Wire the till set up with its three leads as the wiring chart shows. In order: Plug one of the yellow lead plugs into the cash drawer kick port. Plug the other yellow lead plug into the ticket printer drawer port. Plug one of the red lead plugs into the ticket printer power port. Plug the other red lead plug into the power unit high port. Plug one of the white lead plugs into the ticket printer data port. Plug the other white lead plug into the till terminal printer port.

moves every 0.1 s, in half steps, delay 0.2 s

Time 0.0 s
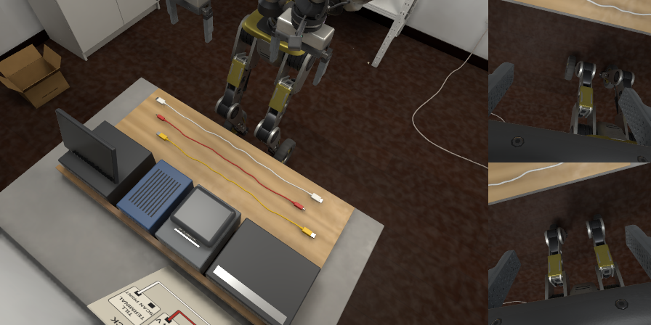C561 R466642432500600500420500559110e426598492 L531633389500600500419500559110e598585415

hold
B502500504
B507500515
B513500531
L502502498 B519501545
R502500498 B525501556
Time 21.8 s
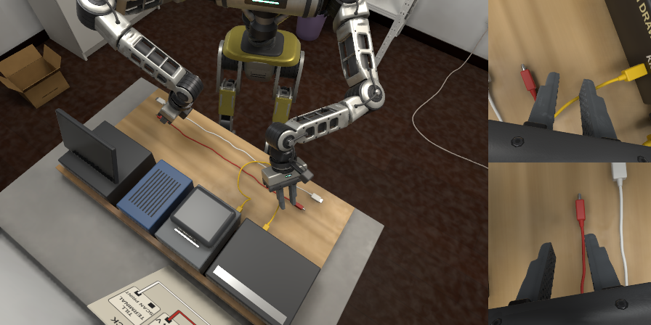C561 R439704410458587526554500584032e407622429 L536702331524587456412500453023e585661393

R488518512500504500500 L526508524502448500500
R494508503 L525514518502456500500e486504500
L522520511500468500500
L516524501500484500500
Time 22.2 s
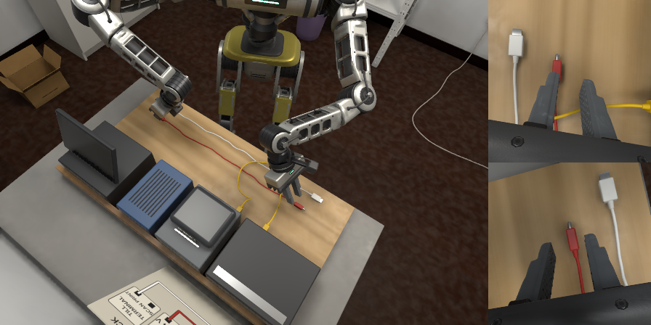C561 R435708414460587529559500581032e405624432 L542705336539587470439500421023e580663393

L510520496500494500500
L504510497
hold
hold
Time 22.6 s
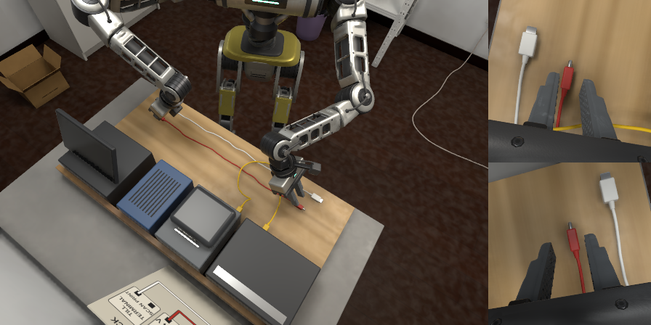C561 R435708414460587529559500581032e405624432 L544708336541587472443500418023e580664394

R498512502 L504512497500502500509
R495524505 L506522497
R493532507e496526503 L508530497
R493532509e493536507 L507532495
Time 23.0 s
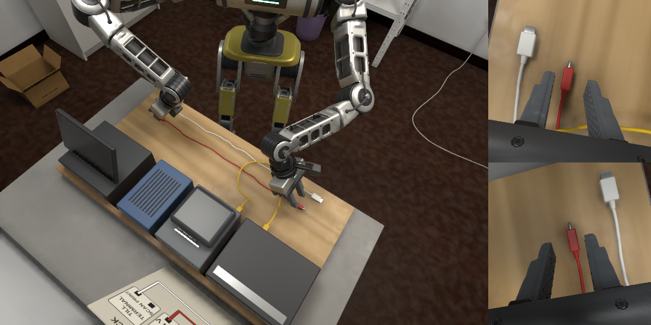C561 R434711414460587529559500581032e404626432 L545711336541587471442500419032e580665394

R493528507500498500500e493532507 L507530495
R495520505e498516502 L506522497
R498510502
L502502500
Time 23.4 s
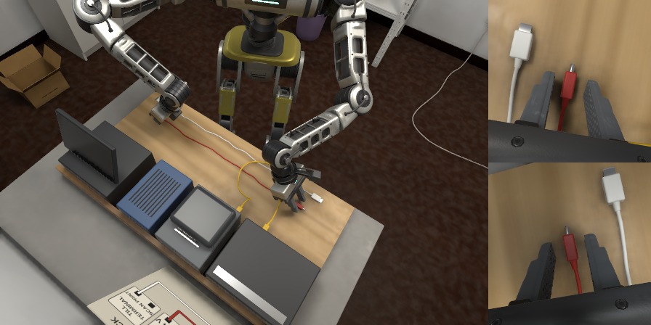C561 R433716416459587529558500581032e403631433 L546716335541587471442500419032e581667395

R500500500
hold
R500500500500500500468 L500500500500500500468
hold
hold
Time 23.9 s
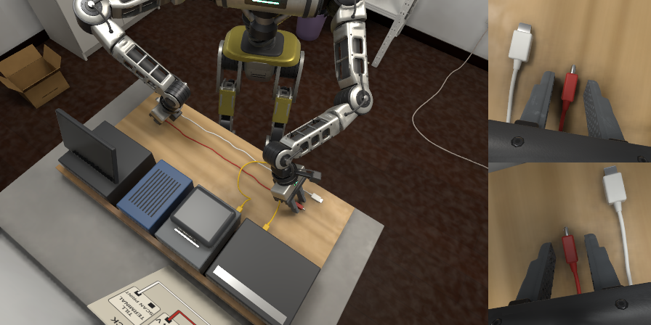C561 R433717416459587529558500581011e403631433 L546717335541587471442500419011e581667395

hold
R500496500 L498496500
R504480497 L496482503
R509462491500496500500 L489464506500504500500
R518452475500482500500 L469452511500518500500
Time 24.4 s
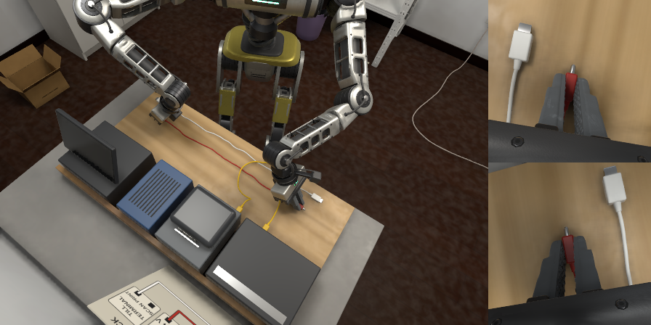C561 R433715415459587529558500581010e403631433 L546715335541587471442500419011e581667395

R526452458502466500500 L448450516500532500500
R528468445500452502500 L434468520500546500500e497488494
R529488441500444502500 L426488520500554500500e497492496
R531498438500442500500 L424498520500556500500
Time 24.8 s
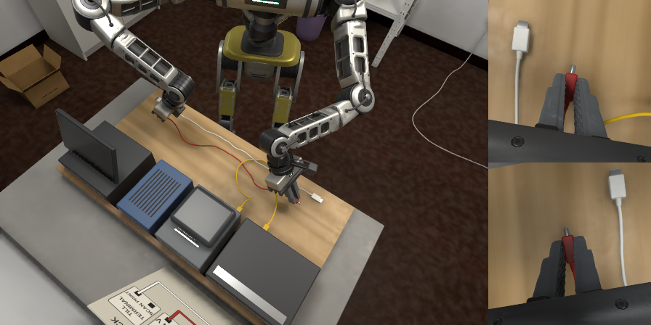C561 R438706407454587519538500593010e407626429 L536706338533587463425500434011e581664394

R531498438500442498500 L424498520500558500500
R529496441500440498500 L424498522500558500500
R531496440500440500500 L424498522500558502500
R533496440500442500500 L424498522502558502500
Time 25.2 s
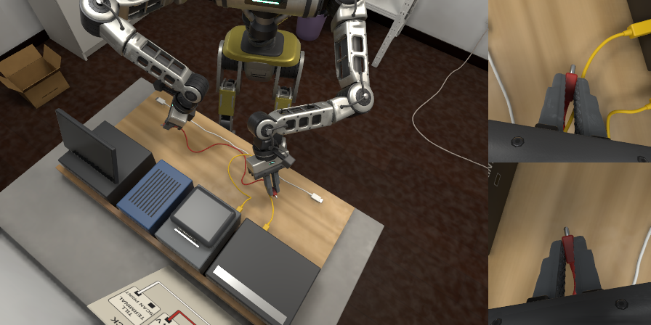C561 R444705396450587500500500600010e414624422 L522705342517586453406500466011e579664394

R531498440500444500500 L425496524502556500500e489488494
R528498449498450500500 L423496526500556500500
R524498458498458498500e509488494 L423498526500558502500
R518498471500470498500 L427500526500558502500
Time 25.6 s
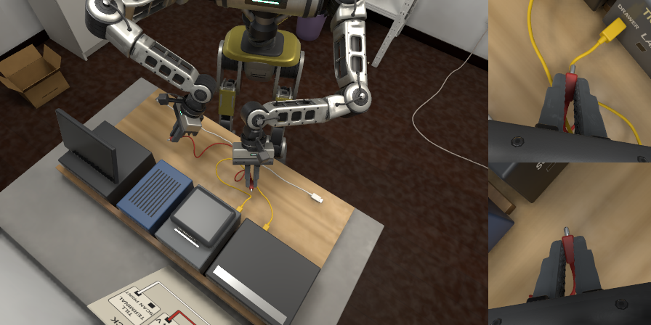C561 R451705382455586477454500589010e417623419 L503705348493587451401500514011e576663393

R511498482500482500500 L428500521500554500500
R505500493500492500500 L433510509500544500500
R502500498 L440520493500534500500
L459524484500518500500
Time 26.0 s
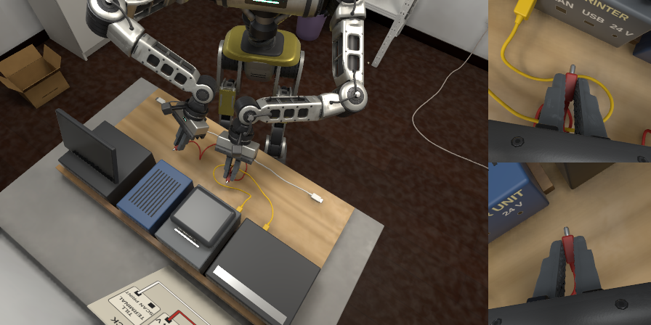C561 R454704377460586470441500581010e418621419 L487705352475587457414500551011e571662392

L479518483
L492510489
hold
hold
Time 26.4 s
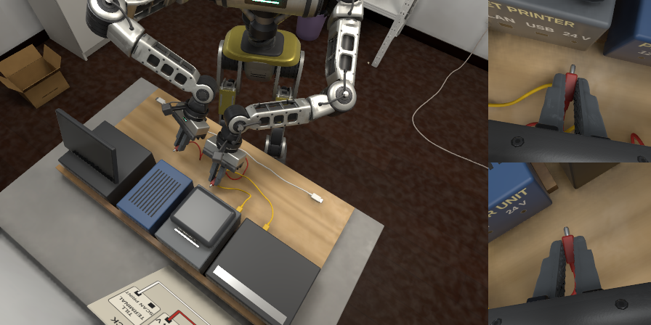C561 R454704377460587470441501581010e418621419 L481709350472587460419500558011e566662393

hold
L496502488
L490502477
L486500476498502500500
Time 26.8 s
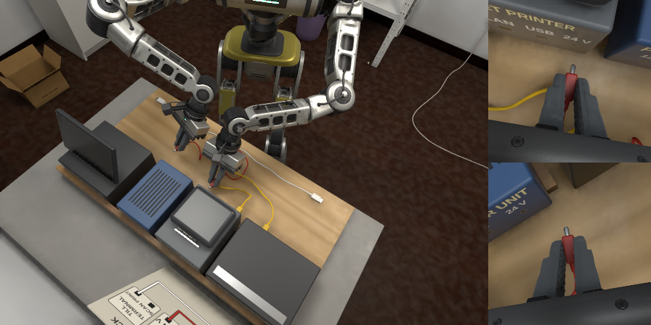C561 R454704377460587470441500581010e418621419 L481710349471587460418500558011e565662393

L489500480
L489502483498500502500
L487504484498500502500
L487506482496500503500
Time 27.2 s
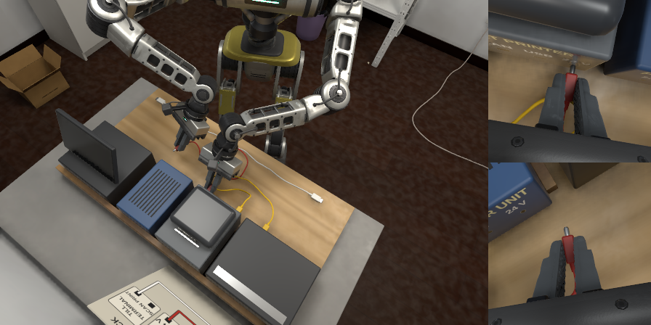C561 R454704377460586470441500581010e418621419 L478710344471586459419500558011e562661393

L487508480495500505500
L489508483
hold
hold
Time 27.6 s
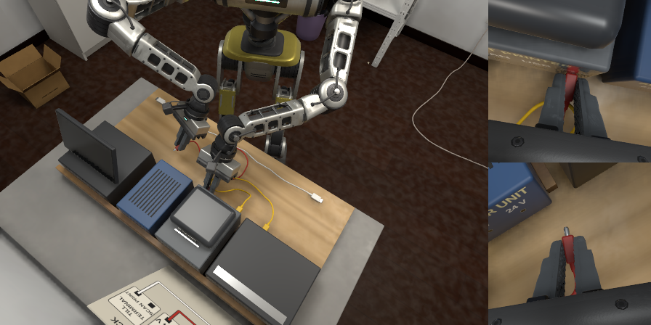C561 R454704378460586470441501581010e418621419 L478710343470586458419500558011e560661394

L489508483
L487508480
hold
hold
L494504489496500501500
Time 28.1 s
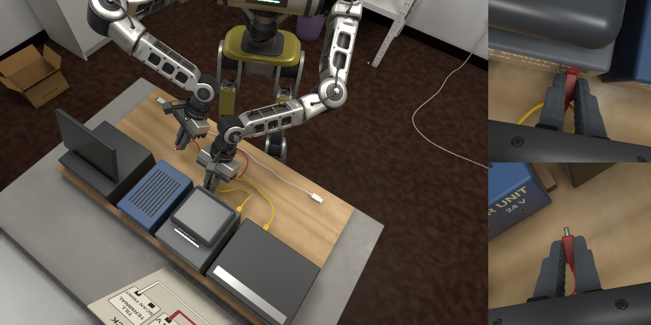C561 R454704378460586470441501581010e418621419 L477710343470586459419500558011e559661394

L499502496500500500500
L502500500
L502500502500500500500
hold
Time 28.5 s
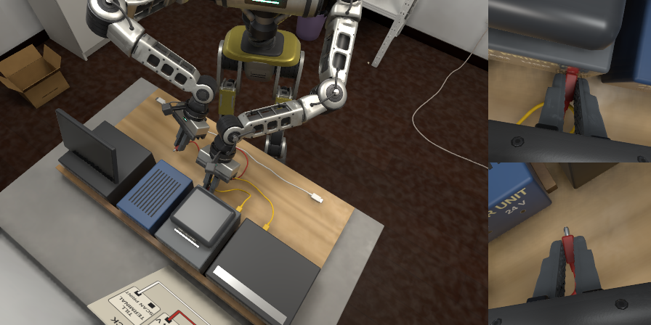C561 R454704377460587470441500581010e418621419 L477710343471586459419500558011e560661393

hold
L502498502502500498510
L502498502502500498509
R500500500 L502500502500500500500
hold
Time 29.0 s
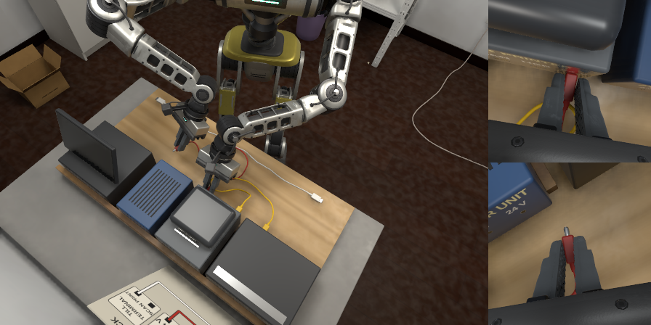C561 R454704377460587470441500581010e418621419 L478709343471587460419500558020e560661393

L502498502
L505484507
R500500500500498500500 L514470514500498500500e520486489
R503502495500492500500 L533462515500486500500
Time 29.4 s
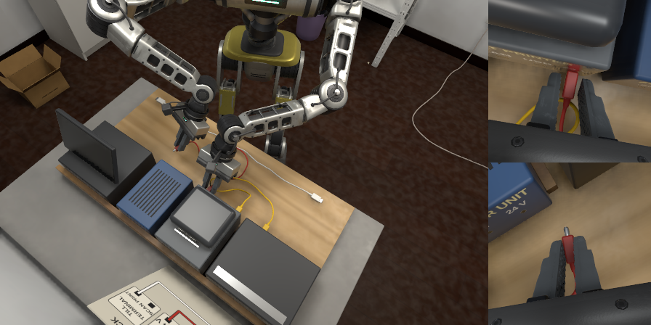C561 R454704377460587470441500581010e418621419 L479707344471587459419500558020e561661393

R511502490500484500500 L553464514500476500500
R517504481500474500500 L564478506500468500500
R521508477500466500500 L562492498500464500500
R515516467500466500500 L546500497502472500500
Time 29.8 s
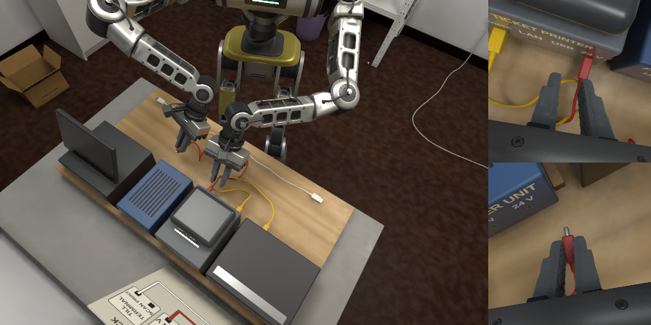C561 R456705375464587466432500573010e418621418 L488701346478586455411500545020e570659391

R508520462500472500500 L528502498502482500500
R501520467500484500500 L516500498500490498500
R497516478 L504500499
R496508488
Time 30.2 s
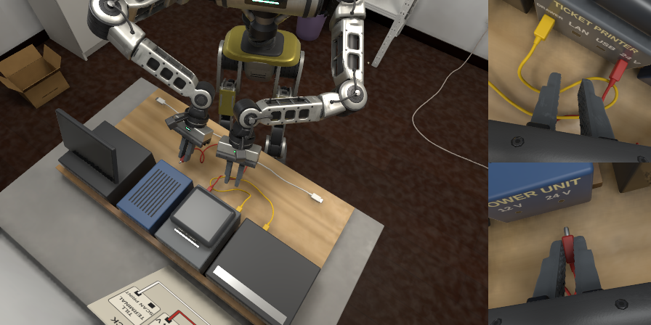C561 R458708368471587459419500558010e419623418 L496701346485587453405500530020e573660392

hold
hold
hold
R489500494
R478500489
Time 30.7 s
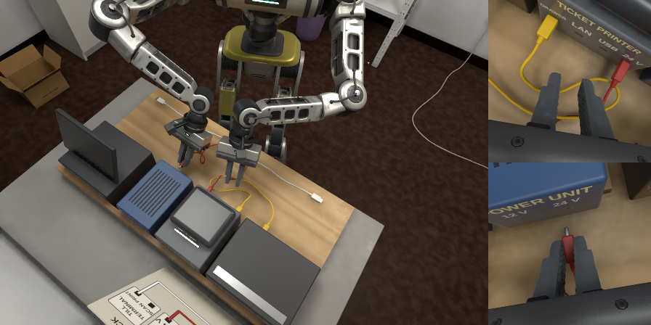C561 R458709366471587459419500558010e419624417 L496701346485587452405500530020e573660392

R477500485
R483500484
R487502484
R487504484498500502500
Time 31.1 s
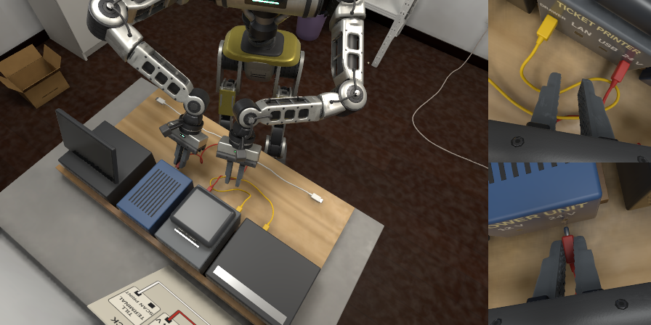C561 R453709363471587459419500558010e418624419 L496701346485587452405500530020e573660391

R487506482494500503500
R484508478494500503500
R485508480
R485508482496500503500
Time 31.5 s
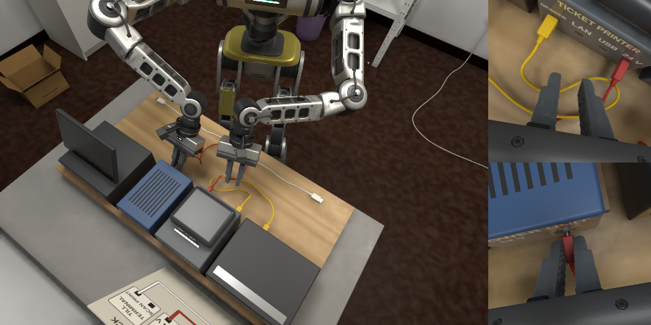C561 R453710362471586458418500558010e418624419 L496701346485587452405500530020e573660392

R490508485
L500502498
R490508485
R487508482
R484508478
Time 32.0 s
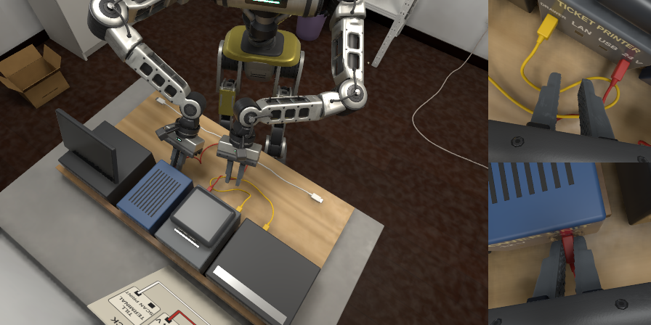C561 R452710361470586458418500558010e418624419 L496701346485587452405500530020e573660392

hold
R485508480
R490504487498500500500
R497502494500500500500
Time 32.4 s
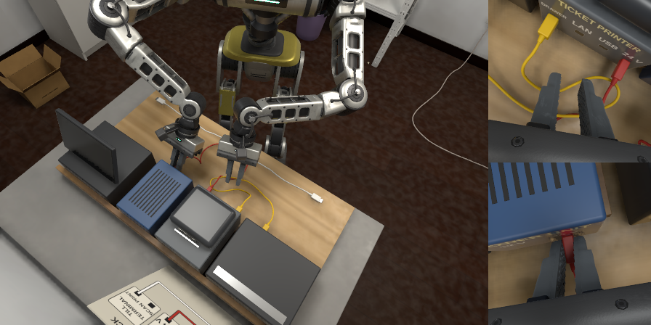C561 R452710361471586458418500558010e418624419 L496701346485587452405500530020e573660392

R500500498502500500500
R500500500
R500500502500500498500
hold
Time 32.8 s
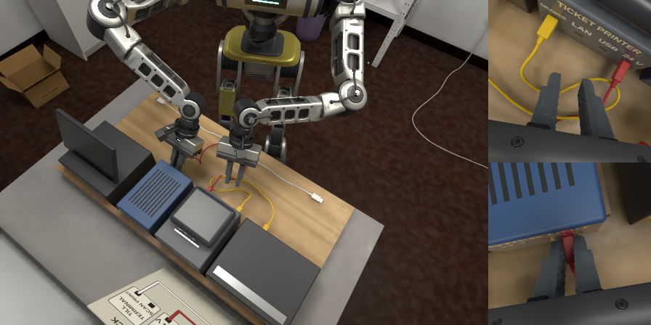C561 R452710361471587460418500558010e418624419 L496701346485587452405500530020e573660391

hold
R502500502500502500510 L500500500500500500518
hold
hold
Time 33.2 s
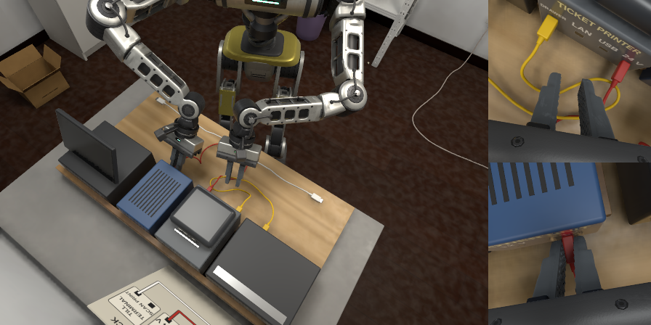C561 R452710362471587459419501558020e417624419 L496701346485587452405500530038e573660391

hold
R503490504 L508500501500496500500
R508476511 L522502499500488500500
R506466525500506500500 L542502497500474500500
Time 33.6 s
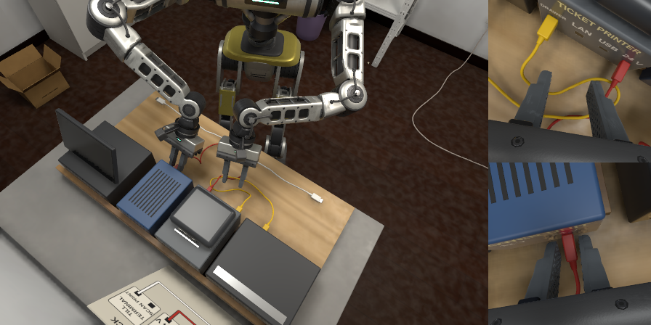C561 R453709362471587459419500558020e417624419 L496701346486587452404500529038e573660392

R501462544500520500500 L566502496500462500500
R492472562500534502500 L582502495500452500500e537504504
R479488574500548502500 L590504496500446500500e537504504
R472500581500556500500 L595504497500444500500e535506507
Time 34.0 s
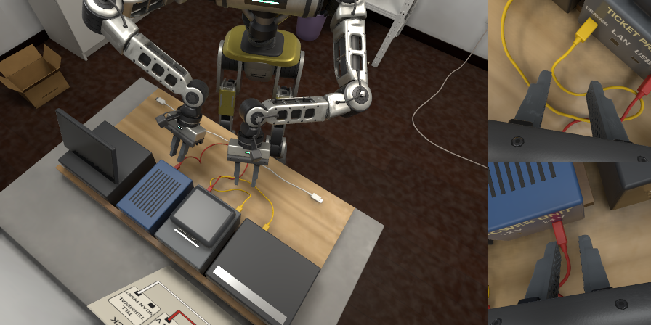C561 R453702371466587464427500569020e415620421 L509701345499587450400500503038e579661392

R471504584500558500500 L595504497500444500500e536508509
R473502583500558500500 L595502497500442500500e532508509
R473502583500558500500 L595504499500442500500e532508509
R472502581500558500500 L593502502500444498500e532506511
